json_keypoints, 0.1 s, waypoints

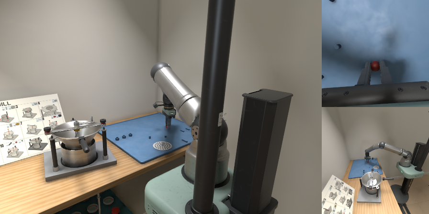R 595 -336 41, 0 0 -100, 93 -37 0, 19. Base. Camera -352 550 567, 72 -63 -29, -65 -76 2
{"arm": {"points": [595.4, -336.2, 161.4, 577.6, -329.1, 41.4, 613.4, -343.3, 41.4]}, "base": [0.0, 0.0, 0.000]}

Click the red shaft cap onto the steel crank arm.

{"arm": {"points": [595.4, -323.8, 180.5, 586.0, -320.5, 60.5, 604.7, -327.6, 60.5]}, "base": [0.0, 0.4, 0.000]}
